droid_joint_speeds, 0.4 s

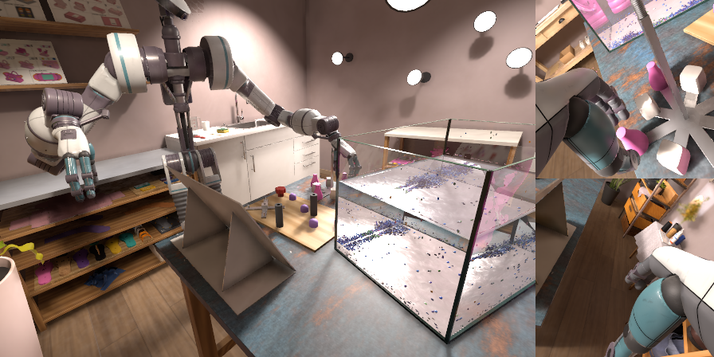R joints -3 44 14 140 38 -87 25, 448 -362 252, 0 0 -100, 100 0 0, 119, tips 21 -14 152, 30 130 154, 6 130 155. L joints -20 47 24 108 44 -52 12, 444 620 67, 0 0 -100, -98 -20 0, 52, tips 21 -22 153, 30 -95 155, 6 -95 154. Torso joints 555. Camera 1262 -199 470, -84 42 -34, 47 88 -7

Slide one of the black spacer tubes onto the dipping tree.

[0.00, 0.00, 0.00, 0.00, 0.00, 0.00, 0.00, 0.00, 0.000, 0.000, 0.000, 0.000, 0.000, 0.000, 0.000, 0.000, 0.000, -0.03, 0.03, 0.06, 0.06, 0.03, -0.06, 0.02, 0.56, 0.000, 0.000, 0.000, 0.000, 0.000, 0.000, 0.000, 0.000, 0.000, 0.000]
